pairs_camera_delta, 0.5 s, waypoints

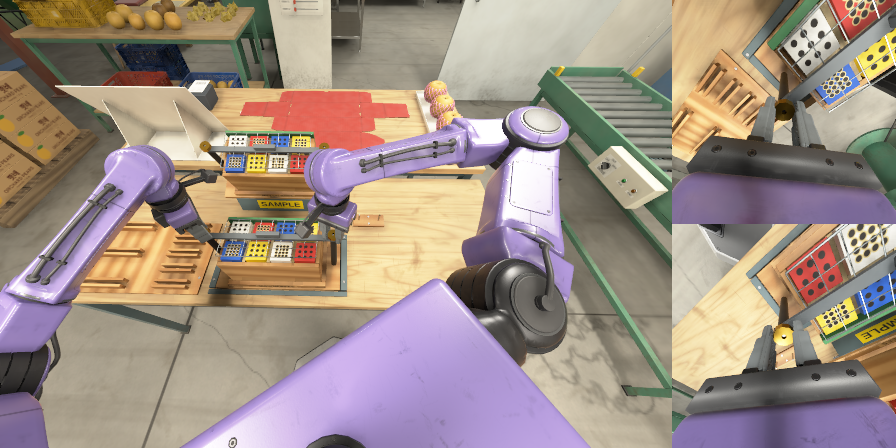R -7 26 563, 0 55 83, -90 -36 25, 27. L -337 20 566, 0 55 84, 59 68 -44, 27. Base. Head -31 57. Camera 665, 0 -55 -83

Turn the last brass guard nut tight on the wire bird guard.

R: position x=+0 y=-1 z=-1 rotation rx=+0.0 ry=-3.3 rz=-5.0 grip=+11 | L: position x=+0 y=-1 z=-1 rotation rx=+0.1 ry=-3.3 rz=-5.0 grip=+11 | base forward=+0 left=+0 turn_left=+0.0
